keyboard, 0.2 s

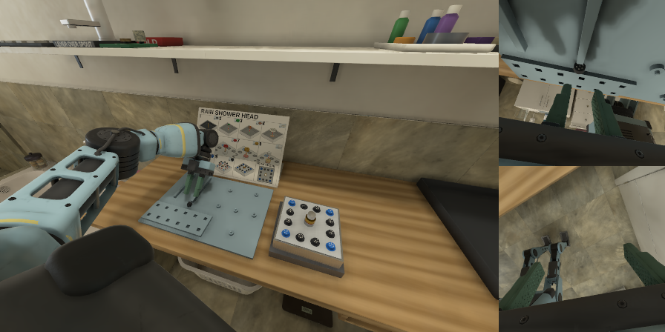R 448 204 -100, 0 100 0, 85 0 -53, 110. L -211 451 459, -23 72 -66, 94 -1 -33, 29. Base. Head 32 36. Camera 521, 0 59 81, 100 0 0

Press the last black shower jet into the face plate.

L> a10 f13 w2
